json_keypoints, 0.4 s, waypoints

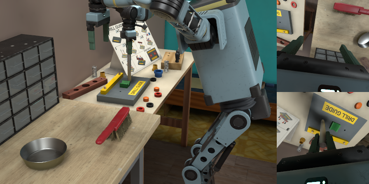R 491 -77 212, 0 0 -100, -62 78 0, 19. L 408 438 405, 0 0 -100, 0 100 0, 110. Base. Camera -208 1657 786, 32 -86 -40, -94 -35 0
{"right": {"points": [491.4, -77.6, 331.5, 503.6, -92.5, 211.5, 479.2, -61.9, 211.6]}, "left": {"points": [407.7, 437.9, 524.5, 407.6, 502.7, 404.4, 407.8, 372.7, 404.6]}, "base": [0.0, 0.0, 0.000]}

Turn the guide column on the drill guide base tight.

{"right": {"points": [492.2, -77.5, 328.5, 490.5, -87.1, 208.5, 494.2, -67.4, 208.6]}, "left": {"points": [408.4, 437.9, 524.3, 408.2, 502.8, 404.2, 408.4, 372.8, 404.3]}, "base": [0.1, 0.0, 0.000]}
